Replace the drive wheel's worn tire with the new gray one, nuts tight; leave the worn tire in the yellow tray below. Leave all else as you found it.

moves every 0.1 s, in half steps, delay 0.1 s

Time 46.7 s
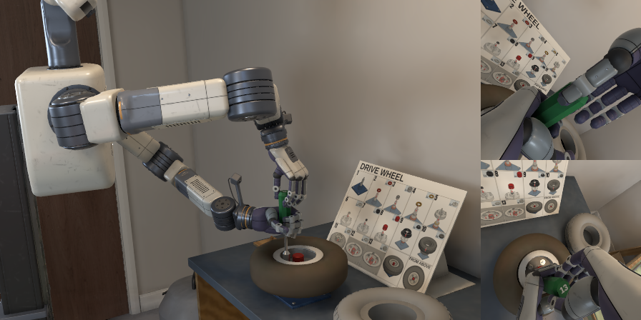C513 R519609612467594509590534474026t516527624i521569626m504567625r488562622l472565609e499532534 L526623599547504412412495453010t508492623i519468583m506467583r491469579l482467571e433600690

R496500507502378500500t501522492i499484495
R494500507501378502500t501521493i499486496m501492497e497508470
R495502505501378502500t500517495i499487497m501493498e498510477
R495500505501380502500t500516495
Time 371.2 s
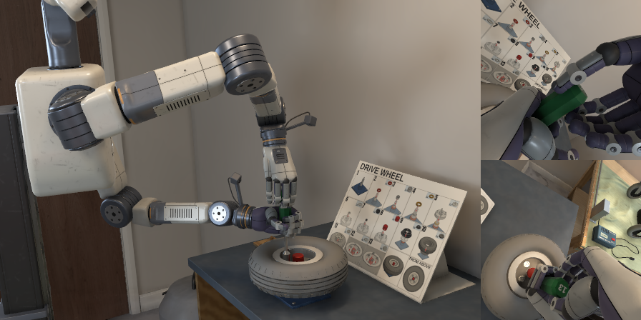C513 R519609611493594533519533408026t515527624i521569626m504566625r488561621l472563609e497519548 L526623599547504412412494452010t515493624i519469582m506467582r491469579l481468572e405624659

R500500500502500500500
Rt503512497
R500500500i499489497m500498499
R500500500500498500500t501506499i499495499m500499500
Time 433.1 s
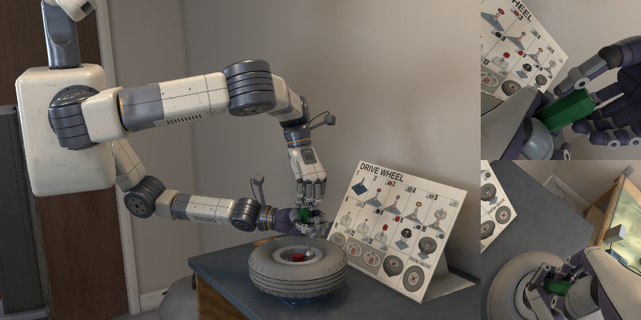C513 R534609606493594533521534408022t514530624i521564624m505571626r487562621l472565609e499531543 L540623594547503412412494453002t511483621i520467584m507464583r491470578l482467571e422617660

R496498501500542500500t501512497i500497500m500490497 Lt505500500m499504499
R498498501500510500500t500515495i500495499m500490496 Lt505500500m499502499
Rt499513496i500496499r500498500 Lt504501500
R500500502 Lt504501500m500499500
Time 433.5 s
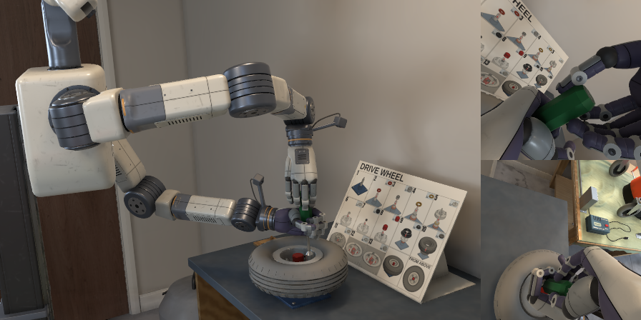C513 R533609606502594533494533406021t516531624i521563625m504571625r488562621l472565609e499531544 L540623594547503412412494453000t518483621i519469583m506468582r491470578l482467571e422618660

Rt499508498i500498499m500493498r500499500 Lt504501500m500499500
R500500502502498500500t500502500i500499500m500498500r500500499 Lt504500500
R500500502502490500500t500499500i500502500m500502500r500502500l500502500 Lt503500500
R500500500500468500500t500497500i500504500m500504500r500504500l500504500 Lt503500500
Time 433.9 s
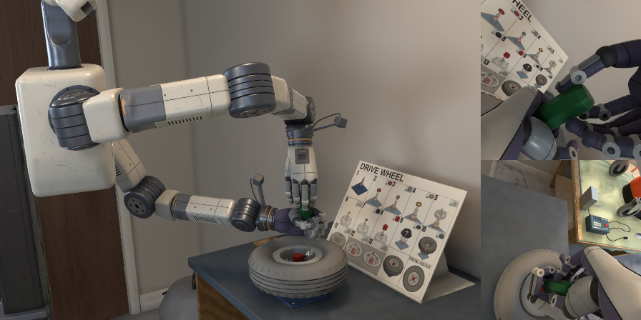C513 R533609606502594534495534406023t516530624i521564625m504571626r487562621l472565609e499532544 L540623594547503412412494453001t522484621i519469583m506467582r491470578l482467571e422618660

R502500500500442500500t499492500i500508500m500506500r500510500l500509500 Lt503500500
R504500501500412500500t499490500i500509501m500505500r500511500l500510500e499488479 Lt503500500
R506498501500392500500t499492500m500500499 Lt499500500
R506498501500380500500t499496500i500502500m500497500 Lt489498500
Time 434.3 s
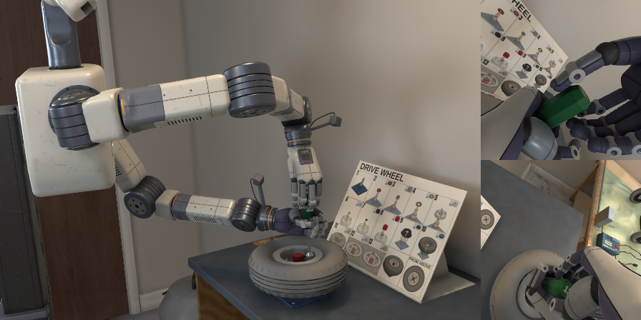C513 R533609607486594531537534414038t515522624i521573625m504578625r487572621l472575609e499530540 L540623594547503412412494453001t526484621i519469583m506467582r491470578l482467571e422617659

R505502503500378500500t500499500e498494467 Lt486498500
R503502505500380500500 Lt488498499
R502500507500380500500
R500498506500382500500e498510467
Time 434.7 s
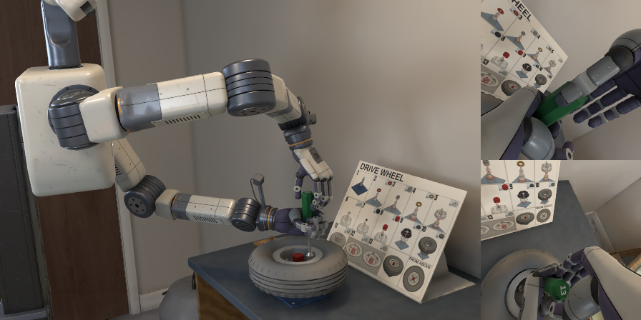C513 R533609607468594510589534470039t515519624i521573625m504574625r487574621l472577609e499530533 L540623594547503412412494453000t511482620i519469583m506467582r491470578l482467571e422617660

R499500506500380500500 Lt499500500
R497500505500380500500e498514475
R497500503500380500500
R497500503500380500500 L500500500
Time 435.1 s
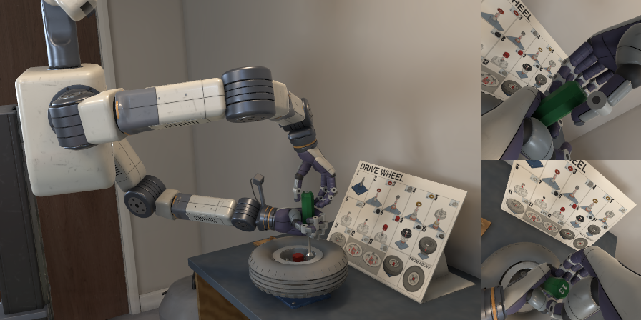C513 R533609607470594483582534546039t515519624i521573625m504574625r487574621l472577609e499533528 L540623594547503412412494453000t510482620i519469583m506467582r491470578l482467571e422617660

R495502503500382502500e500528494
R495500503500380500500
R495500503500380500500
R494500500500380500500e503528519
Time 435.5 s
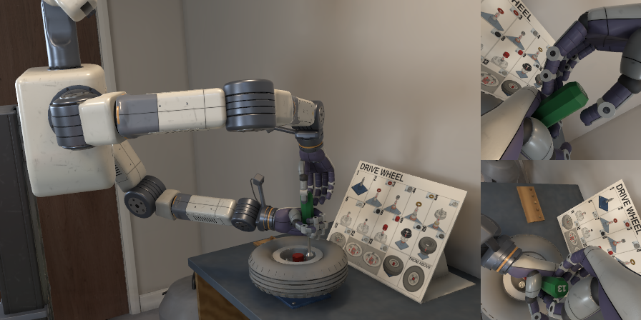C513 R533609607493594466521535591039t515519624i521574625m504574625r487574621l472577609e499540529 L540623594547503412412494453000t510482620i519469583m506467582r491470578l482467571e422618660

R494500499500380500500
R495500497500378500500e504516534
R495502497500378502500
R497500495500378502500e501510537
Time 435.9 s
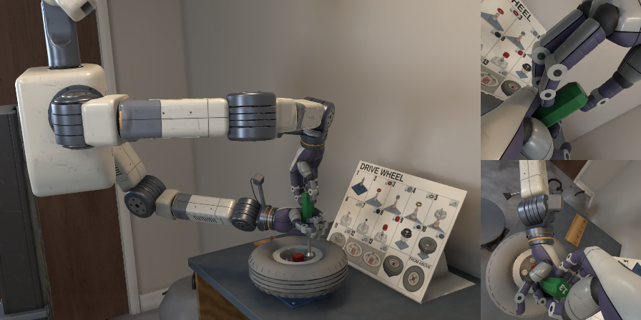C513 R533609607520594471447535577039t515519624i521574625m504574625r487574621l472577609e500543535 L540623594547503412412494453000t510482620i519469583m506467582r491470578l482467571e422617660

R497500495500378500500
R498500493500380500500e500500531
R500500494500380500500
R501500494500380500500e500488525
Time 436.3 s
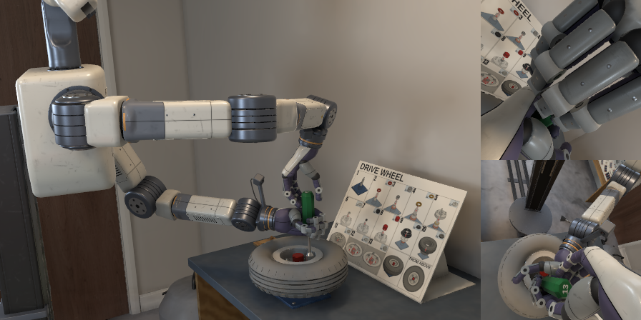C513 R533609606534594496407534512039t515519624i521574625m504574625r487574621l472577609e500544542 L540623594547503412412494453000t510482620i519469583m506467582r491470578l482467571e423618660

R501500494500380500500
R503500495498380500500
R503500495498394501500e500488506
R502500499500436502500
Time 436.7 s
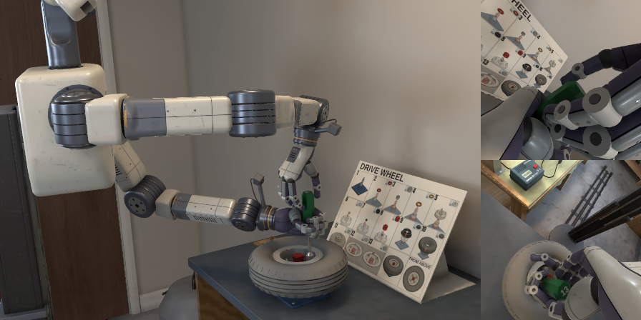C513 R533609606526594522429534439039t515519624i521574625m504574625r487574621l472577609e500542544 L540623594547503412412494453000t510482620i519469583m506467582r491470578l482467571e422617660

R502500500500476500500
hold
R500500500
Rt500502500i500498500m500497500r500498500l501497500
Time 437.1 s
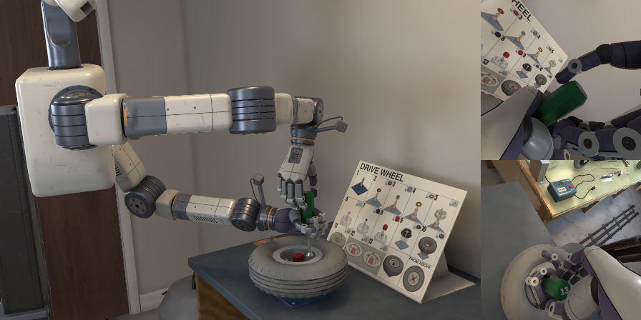C513 R533609606522594527441534426039t515520624i521574625m504574625r487574621l472577609e500541544 L540623594547503412412494453000t510482620i519469583m506467582r491470578l482467571e422618660

R500500500500504500500t500505500i500496500m500495500r500495500l501494500
R500500500500508500500i500496500m500495500
R498500501500522500500t500504500i500496500m500495500r500495500l500495500
R498500501500542500500t500504500i500496500m500495500r500496500l500496500
R497500503500572500500t500499500i500496500m500500499r500496500
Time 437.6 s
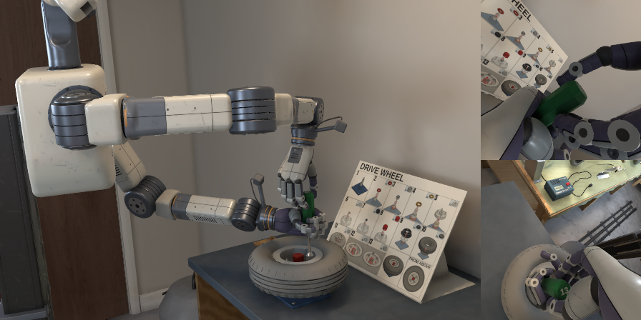C513 R533609606524594524434534433030t515524624i521569625m504569626r487568621l473570609e500542544 L540623594547503412412494453000t510482620i519469583m506467582r491470578l482467571e422618660

R499500506500598500500t501512497i499495499m500496498r500496500l500496500e499508496
R499500506500614500500t503530490i499487496m500492497
R500500506500620500500t504538484i499482493m500489496e500504484
R500500506500620498500t503531488i499483494
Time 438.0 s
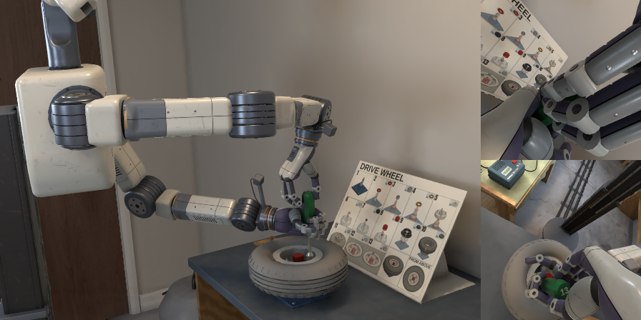C513 R533609607534594503407534489026t515527624i521568625m504569625r487564621l473565609e500544543 L540623594547503412412494453000t510482620i519469583m506467582r491470578l482467571e422617660

R503500505500620498500t504533487i499481494m501487496e500498467
R503500503500622498500t504535485i499479493m501486495
R506500501500622498500t504534485e499490456
R508500502500620498500t502530488i499481494m501487496
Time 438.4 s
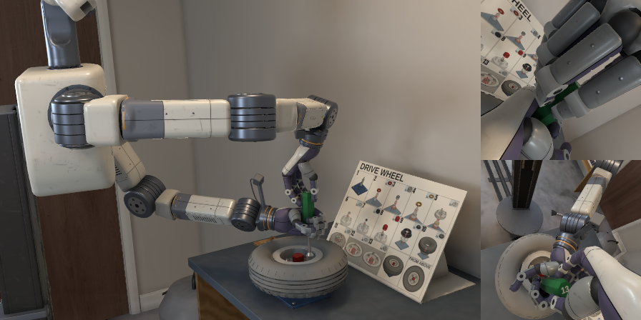C513 R533609607525594477429534562025t516529624i521568625m503570625r487563621l473565609e500544536 L540623594547503412412494453000t510482620i519469583m506467582r491470578l482467571e423618660

R508500500499620498500t502526490i499483495m501488496
R508500500499622498500t501523491i499484495e496474466
R507502498499622498500t501521493i499486496m502489497e497468472
R507502498499620498500t500520493m502490497
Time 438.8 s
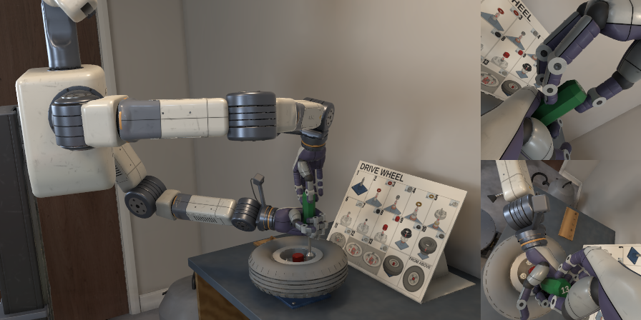C513 R533609607499594466499534594025t516528624i521568625m503569625r487563621l473565609e499539529 L540623594547503412412494453000t510482620i519469583m506467582r491470578l482467571e422617660

R505500495499620498500i499487496e497462489
R505500495498620500500
R503500495498620500500
R503500495498620501500t500517495i500489497m500491497e499470518
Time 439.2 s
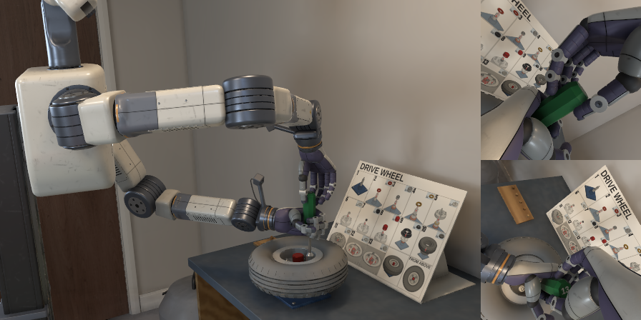C513 R533609607475594477569534564026t515528624i521568625m504569625r487563621l473565609e499533528 L540623594547503412412494453000t510482620i519469583m506467582r491470578l482467571e422617660

R501500494500620502500t501520494i499487497m500490497
R501500494500620500500t501519494i499488497m500491497
R500500494500620500500m501491497e503488536
R497500495500622502500t501520494
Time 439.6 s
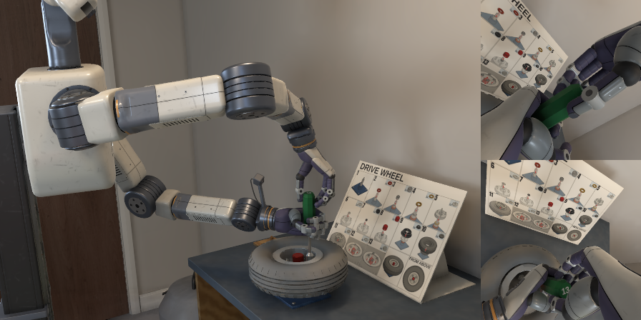C513 R533609606466594503594534492026t515527624i521568625m503569625r487563621l473565609e499529533 L540623594547503412412494453000t510482620i519469583m506467582r491470578l482467571e422617660

R497500495500620502500
R497500497500622500500t502523492i499486496m501490497e502502540
R495500497500620500500t502527490i499484495m501489496
R495500497500620500500t503530488i499482494m501488496
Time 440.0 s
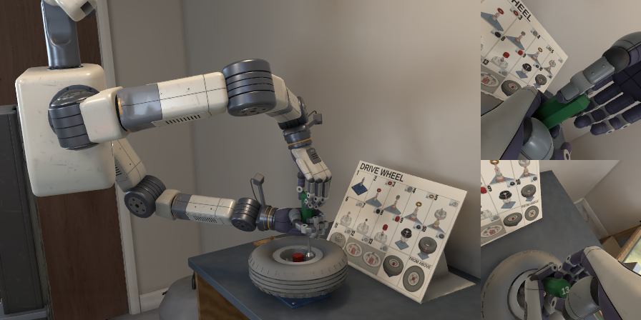C513 R533609606480594527556534425026t515527624i521568625m504569625r487563621l473565609e499529540 L540623594547503412412494453000t510482620i519469583m506467582r491470578l482467571e422617660

R494500499500620502500e500510531
R496500501500586500500t502528490i499483495
R498500501500540500500t502529489
Rt502524491i499485495m501489496
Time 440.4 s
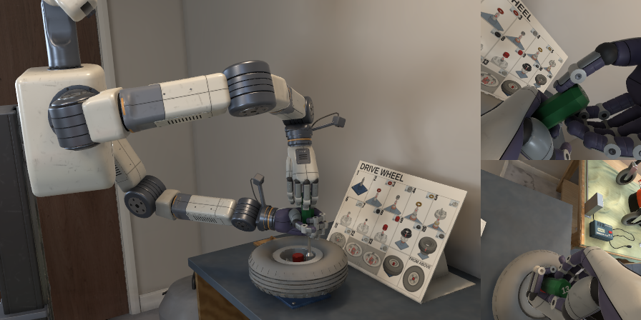C513 R533609606502594533495533406025t515528624i521568625m504569625r487563621l473565609e499531545 L540623594547503412412494453000t510482620i519469583m506467582r491470578l482467571e422617660

Rt501516495i500489497m501491497
Rt500515496i500490498
Rt500510497i499493498m500495498
R502500500502498500500t500503500i499499500m500499500
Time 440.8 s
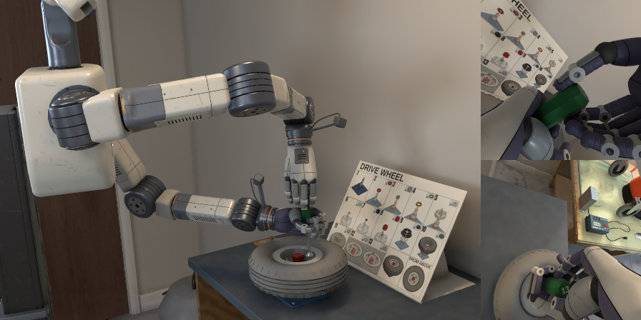C513 R533609606502594533494533406026t515527624i522568625m504569625r487563621l473565609e499531545 L540623594547503412412494453000t510482620i519469583m506467582r491470578l482467571e422617660

R502500500502490500500t500499500i499502500m500502500r500502500l500502500
R502500500500468500500t500498500i500504500m500504500r500504500l500504500
R502500500500442500500t500494500i500506500m500506500r500509500l500509500
R506500501500412500500t500494500i500506500m500505500r500509500l500509500
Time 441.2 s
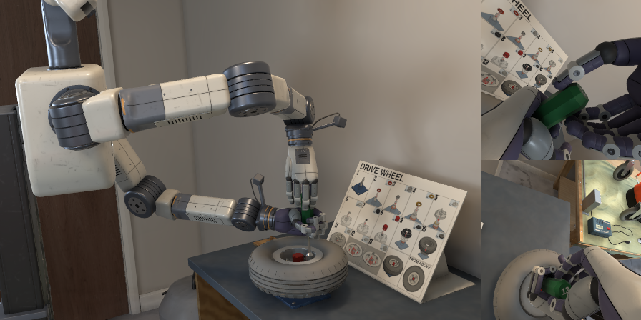C513 R533609606497594534508534406032t515525624i521571625m504572625r487566621l473568609e499531543 L540623594547503412412494453000t510482620i519469583m506467582r491470578l482467571e422617660

R506500501500392500500t500496500i500502500m500501500e499488473
R505500503500382500500l500503500
R503500503500380500500e497492462
R503500505500380500500
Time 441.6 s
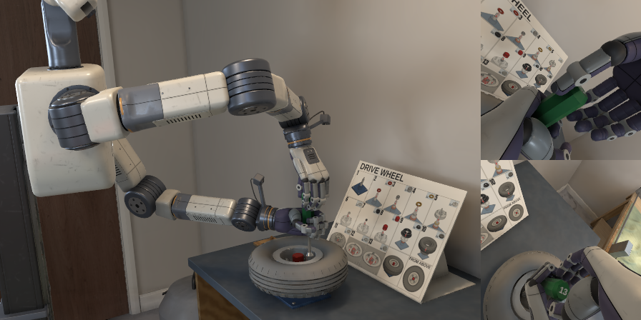C513 R533609607475594523569534436040t515520624i521574625m504574625r487574621l472576609e499529537 L540623594547503412412494453000t510482620i519469583m506467582r491470578l482467571e422617660

R500500506500382500500e497500464
R500500506500380500500
R499500506500382500500
R499500506500380500500e500516477
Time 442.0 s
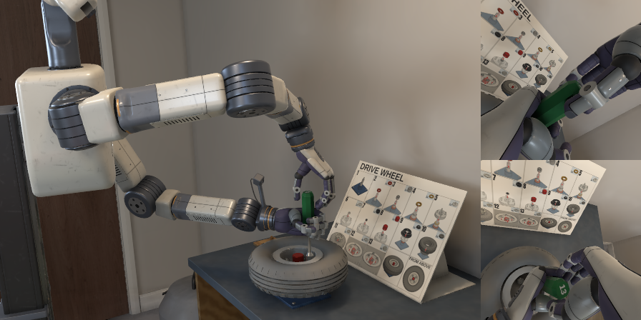C513 R533609607466594496594534509040t515520624i521574625m504574625r487574621l472576609e499531530 L540623594547503412412494453000t510482620i519469583m506467582r491470578l482467571e422617660

R497500505500382502500
R497500503500380500500
R495502503500380500500e500530492
R496500501502380500500
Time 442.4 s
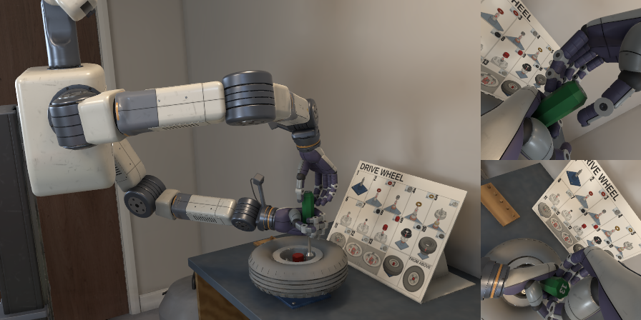C513 R533609607479594472557535575040t515520624i521574625m504574625r487574621l472576609e499536528 L540623594547503412412494453000t510482620i519469583m506467582r491470578l482467571e422617660

R493500502500378500500
R494500500500380500500e505530522
R494500499500378500500
R495500497500380500500e505516536
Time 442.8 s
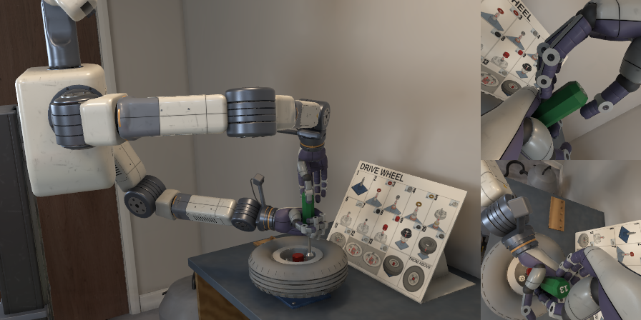C513 R533609607507594466483535592040t515520624i521574625m504574625r487574621l472576609e500542532 L540623594547503412412494453000t510482620i519469583m506467582r491470578l482467571e422617660

R493502496500378502500
R497500495500378500500
R497500495500380500500e501504535
R497500495500380500500
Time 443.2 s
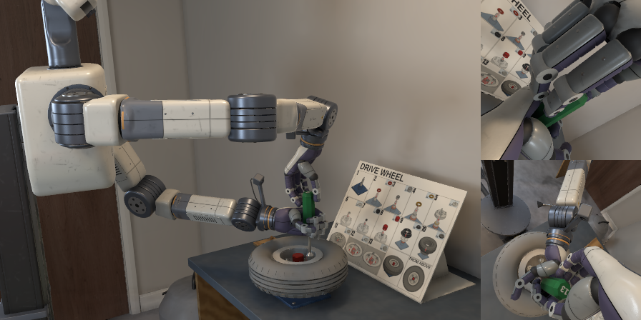C513 R533609606530594482419534548040t515520624i521574625m504574625r487574621l472576609e500544539 L540623594547503412412494453000t510482620i519469583m506467582r491470578l482467571e422617660

R500498494500380500500e501494529
R501500494500380500500
R503500495498380500500e500488523
R503500495498380501500
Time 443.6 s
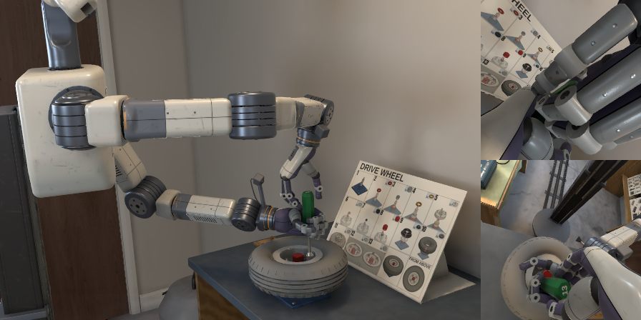C513 R533609606533594510410535472040t515520624i521574625m504574625r487574621l472576609e500543544 L540623594547503412412494453000t510482620i519469583m506467582r491470578l482467571e423618660

R503500495500396502500
R502502499500436502500
R502500499500476500500
hold
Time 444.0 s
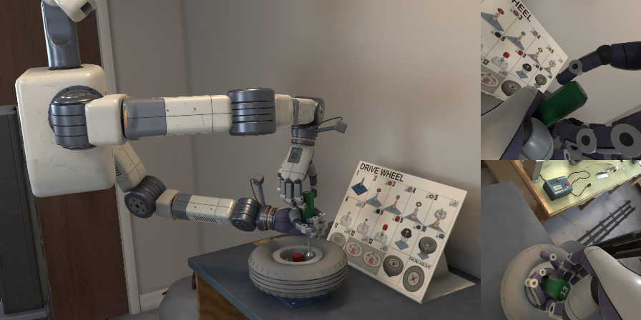C513 R533609606521594526441534427040t515520624i521574625m504574625r487574621l472576609e500542544 L540623594547503412412494453000t510482620i519469583m506467582r491470578l482467571e422618660

hold
R500500502500504500500t500502500i500498500m500497500r500498500l500498500
R500500502500512500500t500505500i500491500m500495500r500495500l500495500e500494502
R498500501500530500500i500496500m500495500
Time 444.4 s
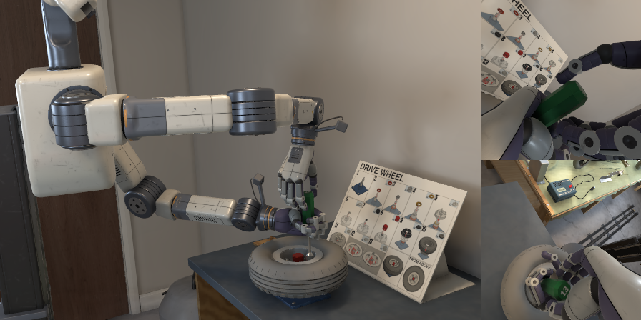C513 R533609606522594526440534427037t515521624i521573625m504573625r487573621l472575609e500542544 L540623594547503412412494453000t510482620i519469583m506467582r491470578l482467571e422617660

R498500501500550500500t500504500i500495500m500495500r500495500l500495500
R497502503500580500500t500503500i500499500m500495500r500495500l500495500
R499500506500604500500t501507499i500496499m500498499r500494500l500495500e500506494
R499500506500618498500t503525492i500488496m501494497r500496500
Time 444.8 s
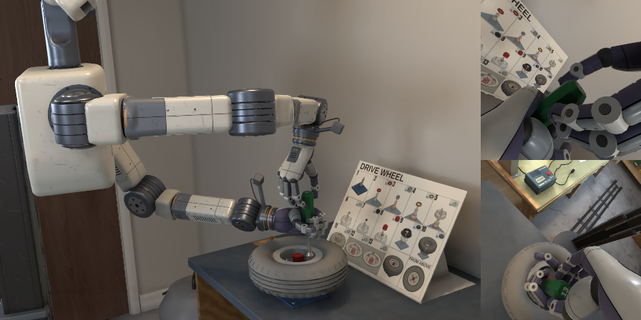C513 R533609606531594515416534458029t515523624i521568625m504568626r487566621l472568609e500543544 L540623594547503412412494453000t510482620i519469583m506467582r491470578l482467571e422617660

R500500506500618498500t505540483i499480493m501489496
R500500506500618500500t505541480i499477492m501486495e498504468
R503500505500620500500t504537483i499478492r500498500l500498500
R505500503500622498500t504538482i498476491m501484494e501494465
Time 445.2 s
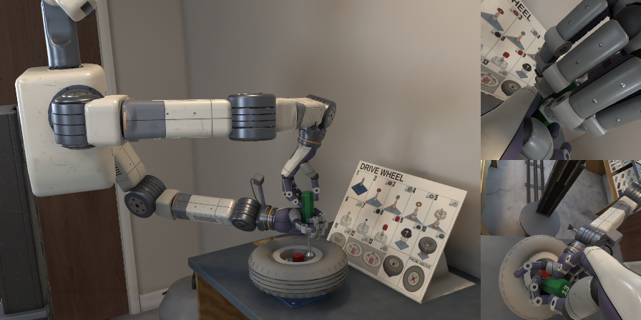C513 R533609607531594487412534534024t516529623i522567625m504570625r487563621l472566609e500544539 L540623594547503412412494453000t510482620i519469583m506467582r491470578l482467571e423618660

R508502502500620498500t504534485i498478492
R506502501499620498500t503529488i498481494m500485495e496482458
R506502500499622498500t502525491i499483495m500487496
R509502498499620498500t502523492i499484495m500488496e497472470
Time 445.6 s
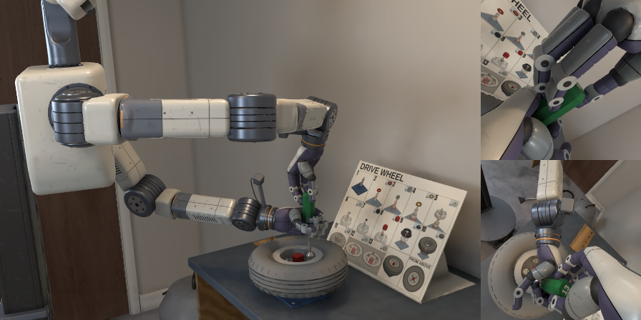C513 R533609607511594468466534588024t516529623i521567625m504570625r487562621l472564609e500542532 L540623594547503412412494453000t510482620i519469583m506467582r491470578l482467571e422617660

R509502498499622498500t501521493i500485496e496466474
R507502496498620500500t501519494i500487497m501490497e496464483
R505500495498620500500t500516495i499489497m501491497
R503502495498620500500t500513497i499491498m501492498
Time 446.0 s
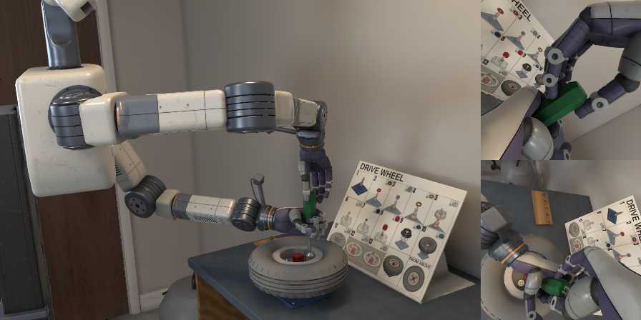C513 R533609607484594470543534584025t516528624i522566625m503569625r487562621l472564609e499535528 L540623594547503412412494453000t510482620i519469583m506467582r491470578l482467571e422617660

R503502497498620500500t500515496e499470512
R503500497500622500500t500514496i499492498
R501500496500620500500t501518495i499491498e500474525
R501500494500620500500t501516496i499492498
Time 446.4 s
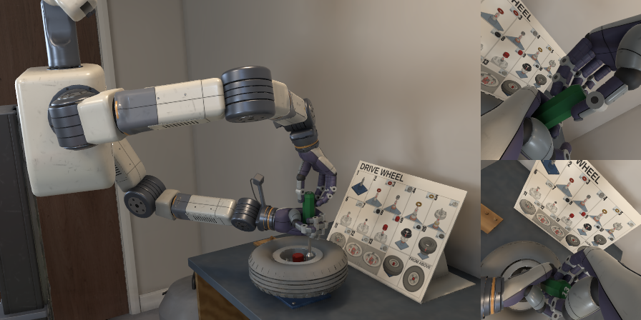C513 R533609607467594491591534525026t515526624i521566625m504568625r487562621l472564609e499530530 L540623594547503412412494453000t510482620i519469583m506467582r491470578l482467571e422617660

R500500494500622502500t502518494i500490497
R498502493500622502500t502518495e503494538
R497502495500622500500t502521494i499489497m501491497
R497500497500620500500t502525492i499487496m501490497
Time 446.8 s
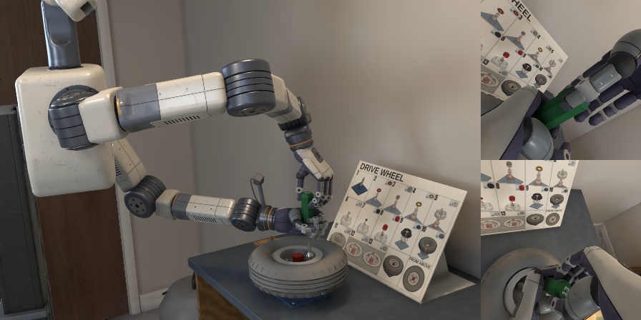C513 R533609606471594519579534449025t515527624i522566625m504568626r487562621l472564609e499528537 L540623594547503412412494453000t510482620i519469583m506467582r491470578l482467571e422617660

R494500499500620502500t502526491i499486496m500490496e502508540
R494502499500618502500t502525491
R494500499500612500500t501521493i499488496
R496500501500574500500t501517495i499490497m501491497
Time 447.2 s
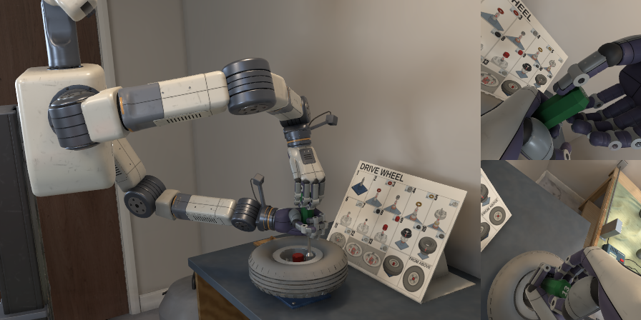C513 R533609606494594533516534407024t515528624i522566625m503569625r487562621l472564609e499531543 L540623594547503412412494453000t510482620i519469583m506467582r491470578l482467571e422617660

R498500500500532500500t501514496i499492498m501492498
Rm501493498
Rt500514496
hold
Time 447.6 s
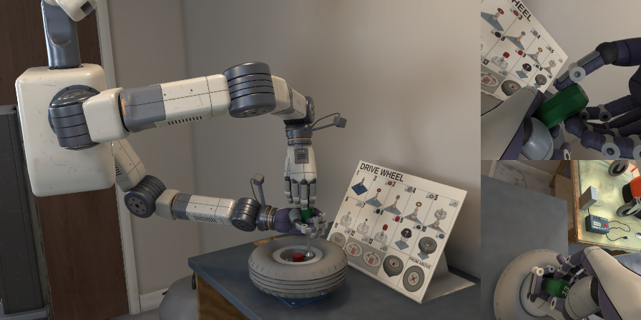C513 R533609606502594533494534406025t515527624i521566625m504569626r487562621l472564609e499531544 L540623594547503412412494453000t510482620i519469583m506467582r491470578l482467571e422617660

Rt500507498i500496499m500496499
R501500502500498500500t501500500i500499500m499500500
R502500500500484500500t500498500i500502500m500502500r500502500l500502500
R502500500502460500500t500497500i500505500m500505500r500505500l500505500e500488494
R504500499502432500500t500495500i500507500m501506500r500511500l500511500
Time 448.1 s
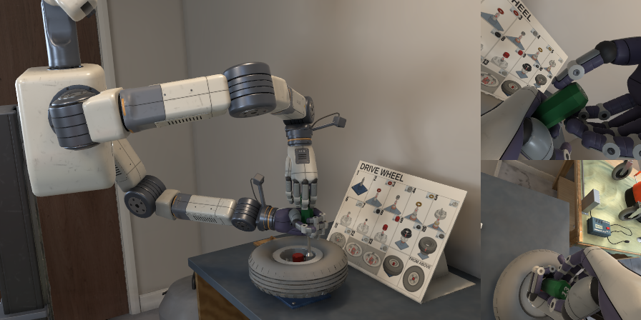C513 R533609606498594534505534406031t515524624i521569625m504571626r487564621l472566609e499531544 L540623594547503412412494453000t510482620i519469583m506467582r491470578l482467571e422617660

R506500501500404500500m500503500r500510500l500510500
R506502501500388500500t500497500r500507500e499494471
R505500503500382500500
R503500505500382500500e498494467
